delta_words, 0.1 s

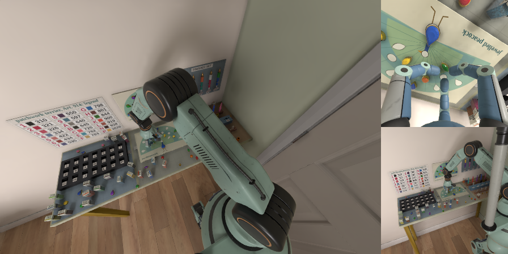R -238 700 402, 0 100 0, -94 0 -34, 20, tips 0 -18 133, 16 9 133, -16 9 132. Base. Camera 1532, 0 81 59, 100 0 0

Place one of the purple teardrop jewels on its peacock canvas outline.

R left 5 up 16 near 4 tipaway 0 open 1t500500500i500500500m500500500 B500500500
